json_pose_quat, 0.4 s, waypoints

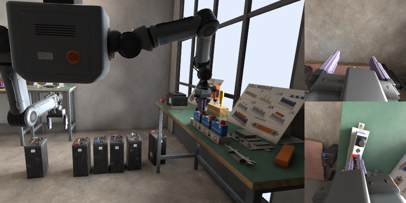R 286 -667 935, 0 0 -100, 53 -85 0, 12. L 454 259 751, 0 0 -100, 0 -100 0, 94. Base. Camera -770 -295 1175, 98 -7 -19, -6 -100 3
{"right": {"position": [0.286, -0.667, 0.935], "rotation": [0.002, -0.962, -0.273, 0.001], "gripper": 0.012}, "left": {"position": [0.454, 0.259, 0.751], "rotation": [0.000, 1.000, 0.000, 0.000], "gripper": 0.094}, "base": [0.000, 0.000, 0.000]}

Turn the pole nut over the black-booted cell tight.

{"right": {"position": [0.287, -0.675, 0.935], "rotation": [-0.001, -0.980, 0.200, 0.002], "gripper": 0.000}}
